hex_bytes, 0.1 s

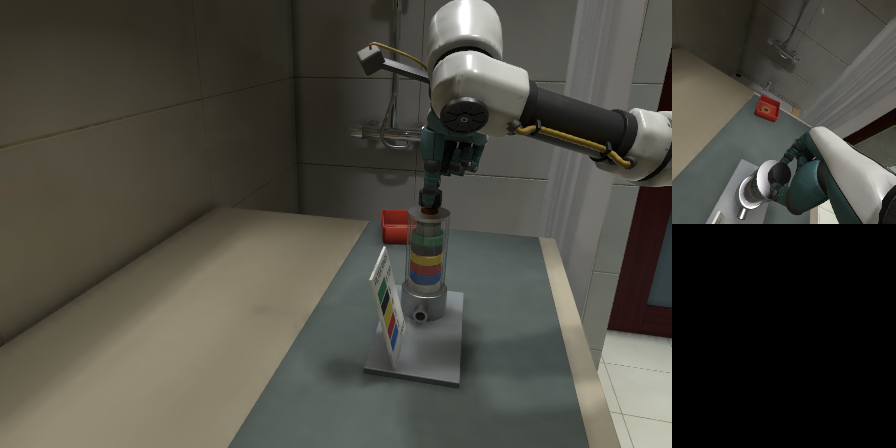R 129 207 642, -11 99 4, 33 0 94, 14, tips 15 26 124, 15 66 125, 7 44 63, -10 41 57, -22 41 51. Base. Camera 410, 0 37 93, 100 1 0

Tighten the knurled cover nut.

7FC7FE807800800800FFF7FA7EB8107F381080A800800800800800800800800800800800800
